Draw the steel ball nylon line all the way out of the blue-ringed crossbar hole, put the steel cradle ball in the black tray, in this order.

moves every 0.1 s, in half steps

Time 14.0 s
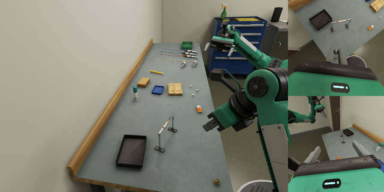C532 R587582465448530420415490552110e690619492 L541594343471585544583500556016e569611253

hold
hold
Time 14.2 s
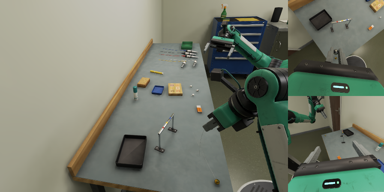C532 R587582465448530420415490552110e690619492 L541594343471585544583500556016e569611253

hold
hold
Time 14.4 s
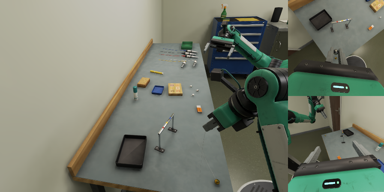C532 R587582465448530420415490552110e690619492 L541594343471585544583500556016e569611253

hold
hold
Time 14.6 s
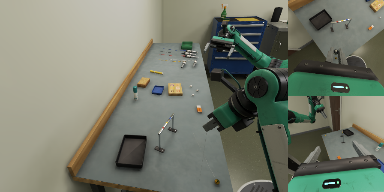C532 R587582465448530420415490552110e690619492 L541594343471585544583500556016e569611253

hold
hold
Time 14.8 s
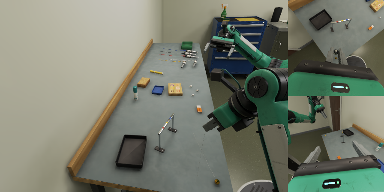C532 R587582465448530420415490552110e690619492 L541594343471585544583500556016e569611253

hold
hold
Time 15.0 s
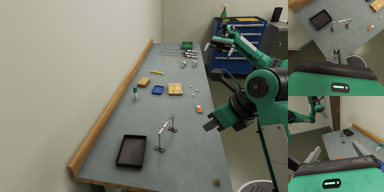C532 R587582465448530420415490552110e690619492 L541594343471585544583500556016e569611253

hold
hold
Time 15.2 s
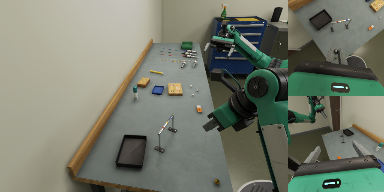C532 R587582465448530420415490552110e690619492 L541594343471585544583500556016e569611253

hold
hold
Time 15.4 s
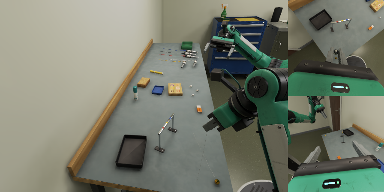C532 R587582465448530420415490552110e690619492 L541594343471585544583500556016e569611253

hold
hold
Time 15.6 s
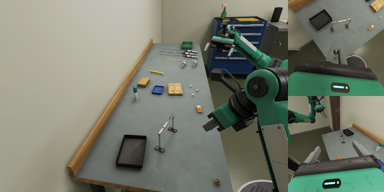C532 R587582465448530420415490552110e690619492 L541594343471585544583500556016e569611253

hold
hold
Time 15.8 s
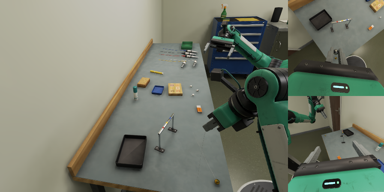C532 R587582465448530420415490552110e690619492 L541594343471585544583500556016e569611253

hold
hold
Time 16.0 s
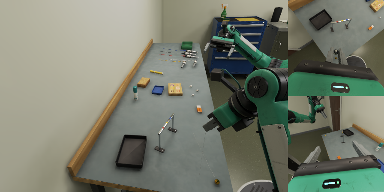C532 R587582465448530420415490552110e690619492 L541594343471585544583500556016e569611253

hold
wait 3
L494500503
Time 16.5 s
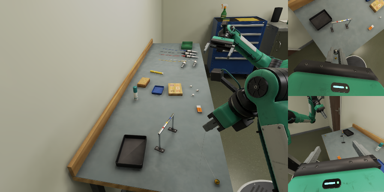C532 R587582465448530420415490552110e690619492 L541594343471585544583500556016e569611253

L483502506500498500500
L464506515500496502500
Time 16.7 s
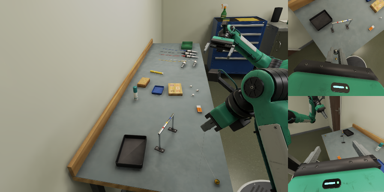C532 R587582465448530420415490552110e690619492 L539595344471585543583500556016e569611253

L447510523500494502500
L432516531502490502500
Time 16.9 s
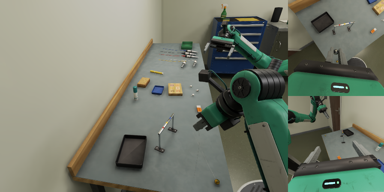C532 R587582465448530420415490552110e690619492 L534596345470585543582500557016e567608253

L422522535502488502500
L418528535503488504500
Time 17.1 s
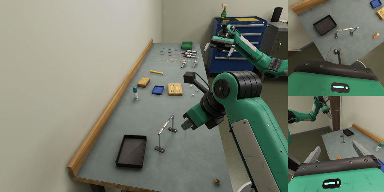C532 R587582465448530420415490552110e690619492 L524599350468585542579500561016e565604254

L418532535503488504500
L420538535503488504500
